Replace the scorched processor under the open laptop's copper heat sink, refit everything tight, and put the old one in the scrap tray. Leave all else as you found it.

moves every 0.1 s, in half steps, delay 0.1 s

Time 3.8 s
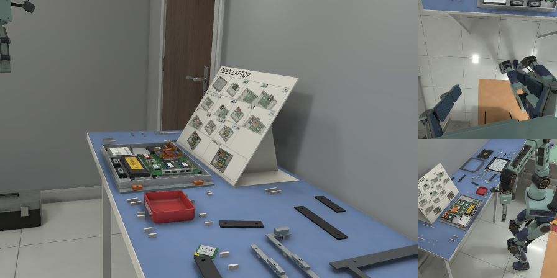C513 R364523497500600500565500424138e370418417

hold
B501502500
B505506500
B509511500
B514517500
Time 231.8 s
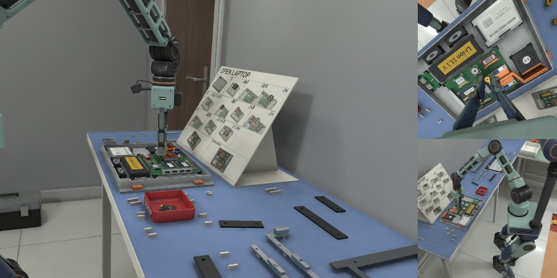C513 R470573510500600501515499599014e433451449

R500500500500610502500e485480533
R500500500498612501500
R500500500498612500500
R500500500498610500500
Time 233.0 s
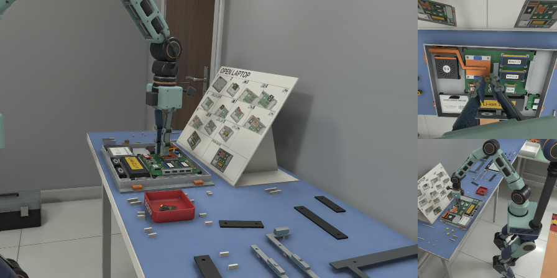C513 R471573510500600501547501412014e422440472

R500500500500610500500e484496531
R500500502500610500500
R500500502500610500500
R500502502500612500500
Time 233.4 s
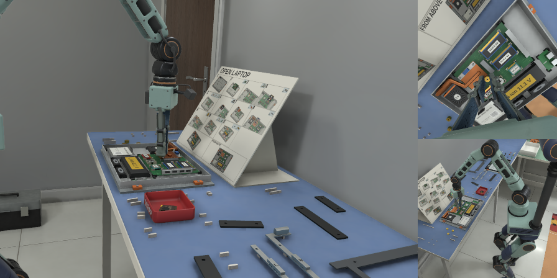C513 R471573510500600501467501406014e418439478

R500502502500612502500
R500502502500606502500
R500502502500576500500
R500502502500548500510
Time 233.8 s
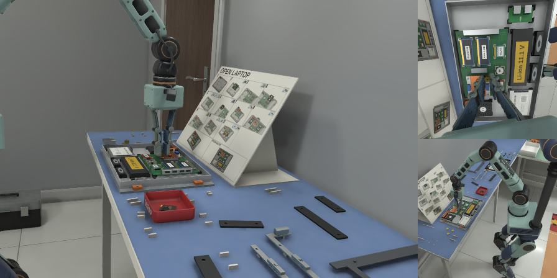C513 R471573510500600500412500453014e415439485

R500502502500522500506
hold
R500500500
hold
hold
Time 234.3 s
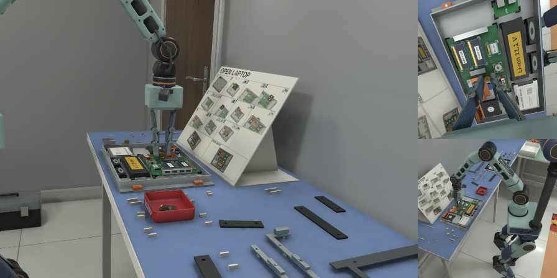C513 R471573510500600500408500461020e415439486

hold
R500498500500454500500e509498480
R500496500498408500500
R500496498498392500500
R500500500500388500500
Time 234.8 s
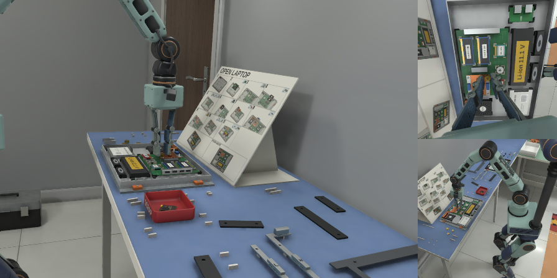C513 R471572510500600500433500426020e417439482

R500500500500388500500
R500500498500388500500
R500500500500388500500e521506460
R500502500500390500500
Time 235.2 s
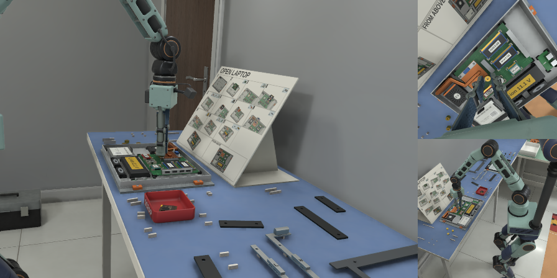C513 R471572510500600500500500400020e419439476

R500500500500388500500
R498500500500388500500
R500500500500390500500
R500500500500388500500
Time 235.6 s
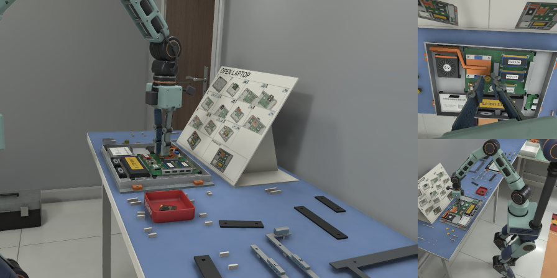C513 R470572510500600500581500441020e424441467

R500500500500392500500e520514464
R500502500500390500500
R500502498500388500500
R500500500500388500500
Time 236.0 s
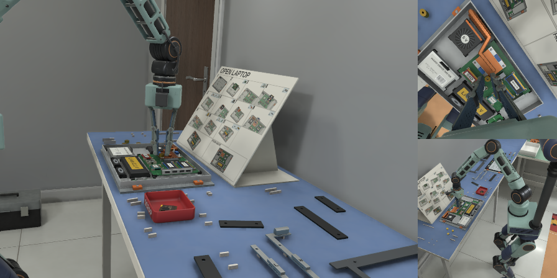C513 R471572510500600500598500519020e429445459

R500500500500388498500e518520463
R500500500500390498500
R498500500500390500500
R500502500500392500500
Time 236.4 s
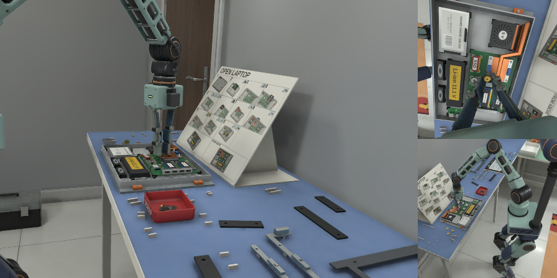C513 R471572510500600500551500586020e432449452

R500502500500388500500e519530466
R500502500500392500500
R500504500500420500500
R500504500500454500480
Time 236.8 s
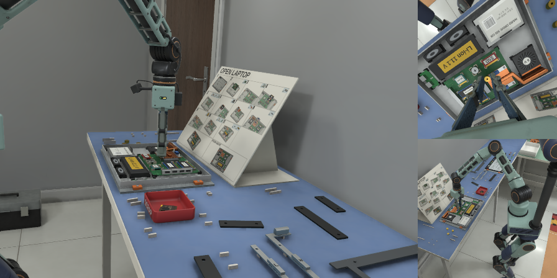C513 R471572510500600500475499597020e436454445

R498504500498480500500
R499502498498494500500
hold
hold
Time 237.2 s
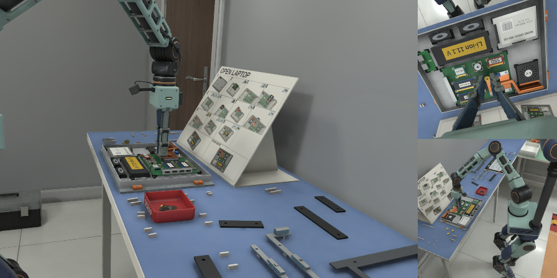C513 R471573510500600500461500592014e436455445

hold
hold
hold
R500502500500548500500
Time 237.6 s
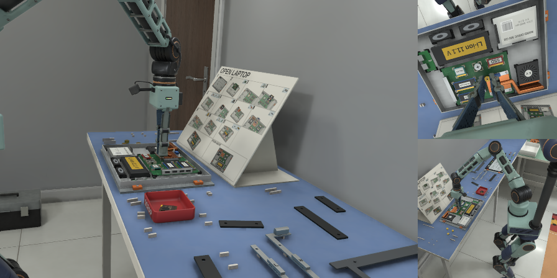C513 R471573510500600500461500592014e436455445

R500502500500596500500e488480522
R500502500500612500500
R500502500500614500500
R500502500498614500500
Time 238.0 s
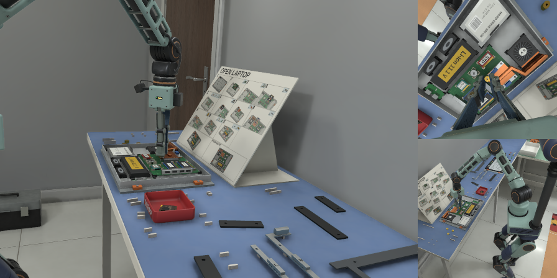C513 R471573510500600501537499593014e433450450

R500502500498612500500
R500502500500616500500
R500502500500612502500
R500502500500614502500e485484533
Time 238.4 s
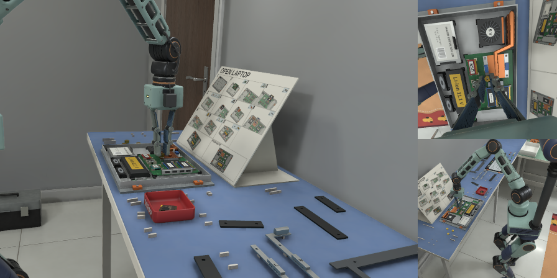C513 R471573510500600501594500534014e428445459

R500500500500614500500
R500500500500612500500
R500500500500614502500
R500502500500616502500
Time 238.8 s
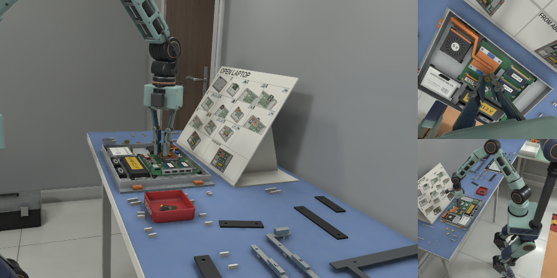C513 R471573510499600501587501450014e425441466

R500502502498612500500e483490535
R500502502498612500500
R500502502498614500500
R500500502500612500500
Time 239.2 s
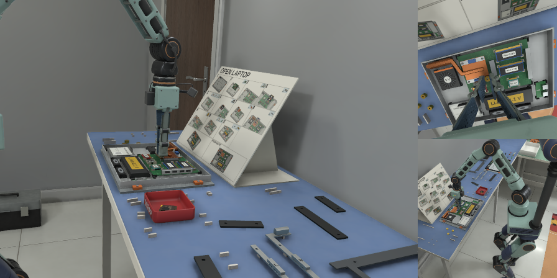C513 R470573510500600500520500402014e421439474

R500500502500614500500
R500502502500614500500
R500502502500608500500
R500502502500582500500
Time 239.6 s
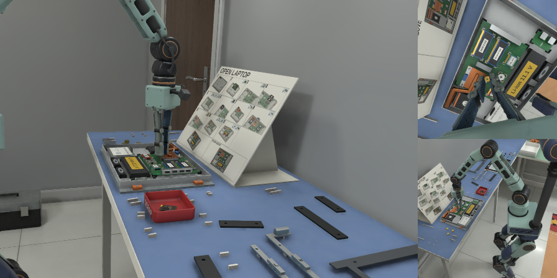C513 R470573510500600500449500414014e418439479

R500502502500548500500
R500502502500524500500
hold
hold
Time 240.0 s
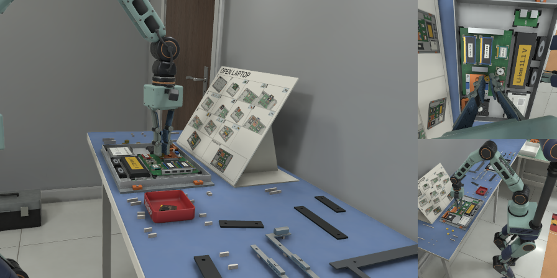C513 R470573510500600500424500435014e416438484

R500502502501536502500
R500502502501564502500e495502511
R500502502500546500500
R500502502500518500500
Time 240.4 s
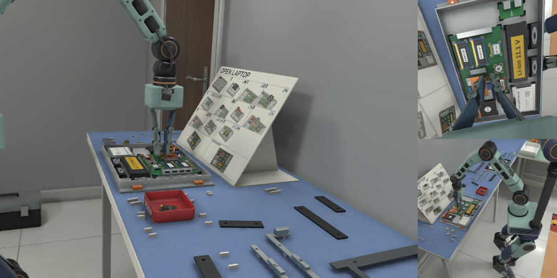C513 R470573510500600500409500458014e415439485

hold
R500502500500502500500
hold
R500502500500500500510
R500502500500500500508
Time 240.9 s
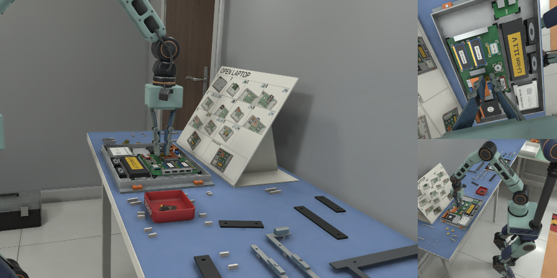C513 R470573510500600500408500461014e415439486

hold
R500500500
hold
hold
R500486502500486500500
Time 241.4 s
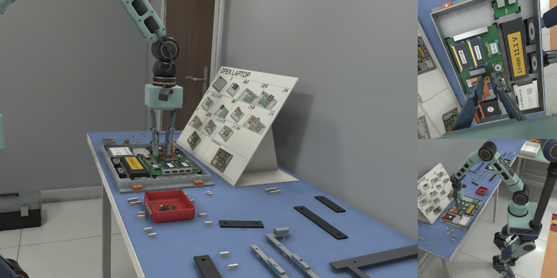C513 R470573510500600500408500461022e415439486

R497474505500468500500
R488472524500440500500
R476476545500416500500
R466484568500410500500
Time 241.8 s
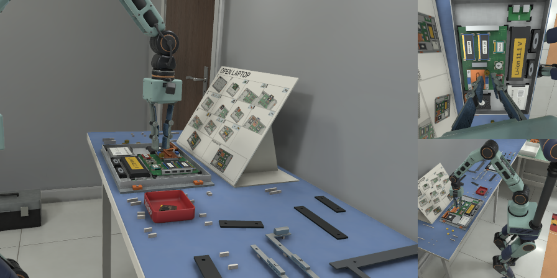C513 R468568515500600500432500427022e413436484

R459492580500410500500
R453498585500408500500
R456500582500406500500
R457500580500404498500e509512513
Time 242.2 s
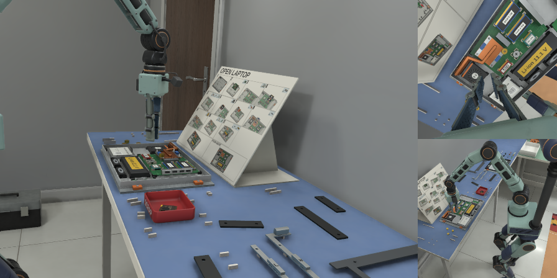C513 R459566533500600500495500400022e412437487

R457502580500404500500
R456502584500404500500
R456506582500406500500
R464516569500406500500
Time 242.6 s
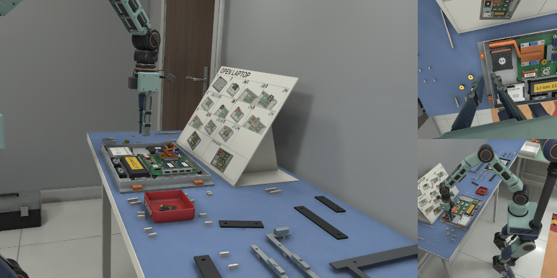C513 R449567551500600499562499422022e414442492

R471526557502406500500
R483532535502422500500
R492528515502442500500
R497516503500466500500
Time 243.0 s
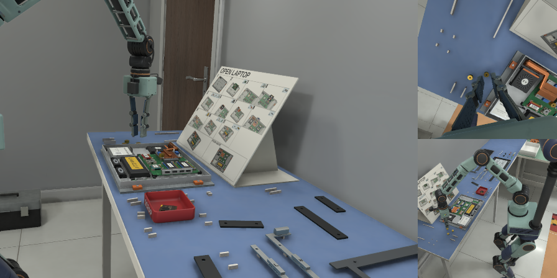C513 R445573559500600500595500469022e419448496

R500508502500484500500
hold
hold
hold
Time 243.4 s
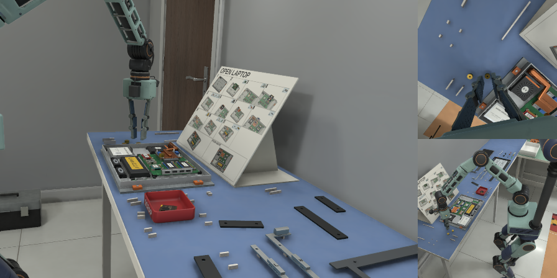C513 R445574559500600500597500476022e420449496

hold
hold
R500512500
R500524500
R500526500
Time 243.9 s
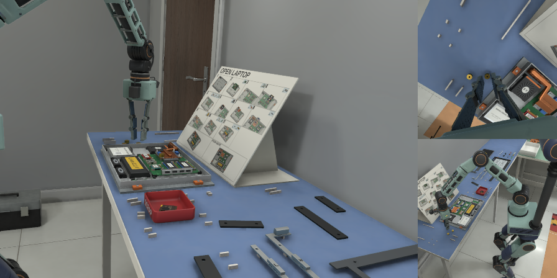C513 R445577559500600500597500476022e420450497

R500518502
hold
R500502500
R500500500500500500478
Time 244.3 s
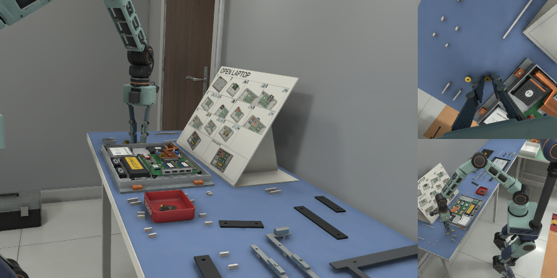C513 R445579559500600500597500476022e421451497

hold
hold
hold
hold
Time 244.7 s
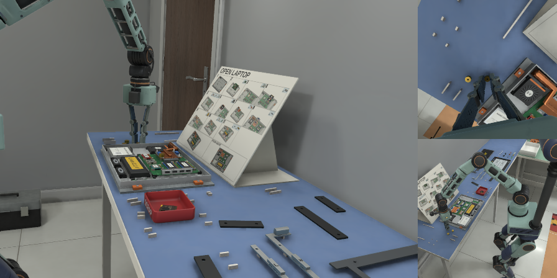C513 R445579559500600500597500476014e421451498

hold
hold
hold
R500486500500492500500
R502472499500480500500
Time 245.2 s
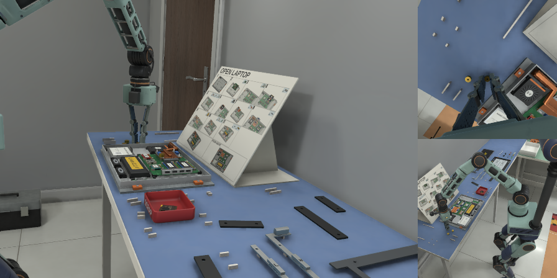C513 R445579559500600500597500477014e421451497

R509454490500454500500
R521444481500430500500e515484448
R538448464500416500500e527490437
R552466449500412500500
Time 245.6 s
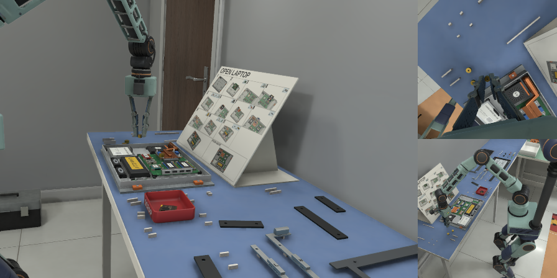C513 R448568557500600500599500517014e424447487

R563484440500414500500
R569494433500414500500
R573500432500414500500
R571500433498418500500
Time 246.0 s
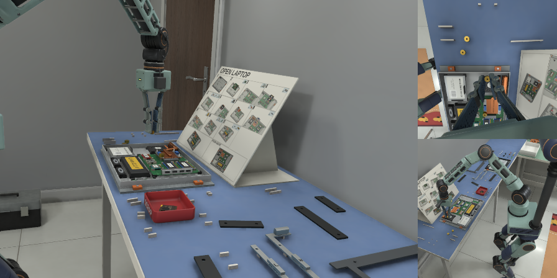C513 R462565543500600501568500573014e431450473

R566502436498422500500
R558500445500432498500
R541500459500450498500
R525500475500468500500
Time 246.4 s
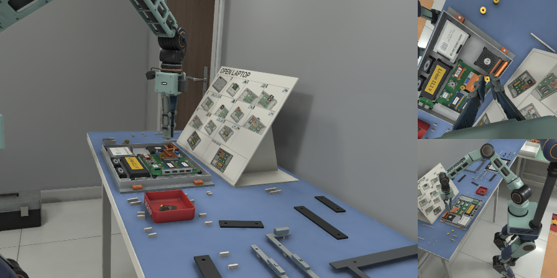C513 R475565530500600501521499598014e436454462

R513502489498482500500e507512487
R505500495
hold
R500500500
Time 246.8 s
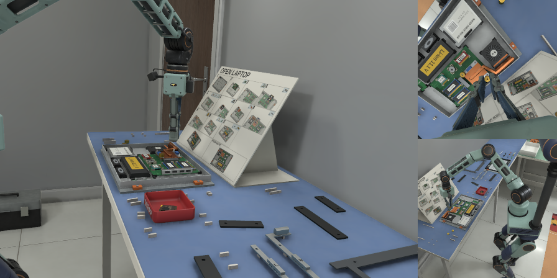C513 R478565528500600500509500600014e437456461

R500500500500500500500
hold
R500500500
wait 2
R500520500
R500538500500504500500
